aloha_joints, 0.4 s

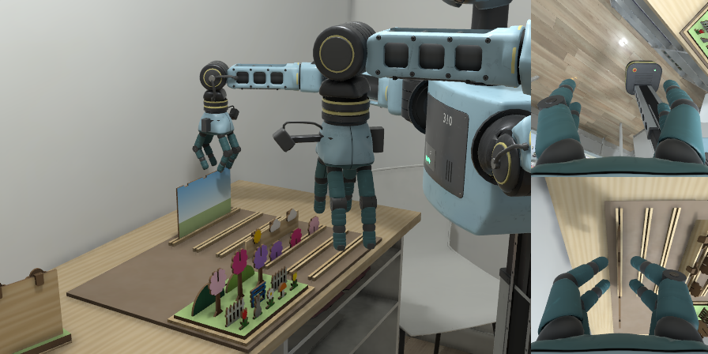R joints 90 70 -89 57 -90 90 25, 482 -581 162, 1 1 -100, -79 61 0, 29, tips 19 -22 131, 19 22 131, -19 22 131, -19 -22 131. L joints 0 124 20 118 -51 89 -56, 363 304 335, 0 0 -100, 0 -100 0, 112, tips 19 66 131, 19 -66 131, -19 -66 131, -19 66 131. Torso joints 744. Base. Camera 569 1188 676, -11 -95 -30, -99 12 -1
[0.001, 2.165, 0.346, 2.067, -0.893, 1.551, -0.975, 1.00, 0.019, 0.066, 0.131, 0.019, -0.066, 0.131, -0.019, -0.066, 0.131, -0.019, 0.066, 0.131, 1.563, 1.227, -1.557, 0.995, -1.570, 1.568, 0.430, 0.26, 0.019, -0.022, 0.131, 0.019, 0.022, 0.131, -0.019, 0.022, 0.131, -0.019, -0.022, 0.131, 0.744, 0.000, 0.000, 0.000]

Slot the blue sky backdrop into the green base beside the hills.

[0.000, 2.163, 0.344, 2.070, -0.896, 1.548, -0.973, 1.00, 0.019, 0.066, 0.131, 0.019, -0.066, 0.131, -0.019, -0.066, 0.131, -0.019, 0.066, 0.131, 1.528, 1.221, -1.635, 0.990, -1.518, 1.469, 0.429, 0.13, 0.019, -0.015, 0.131, 0.019, 0.014, 0.131, -0.019, 0.014, 0.131, -0.019, -0.016, 0.131, 0.746, 0.000, 0.000, 0.000]
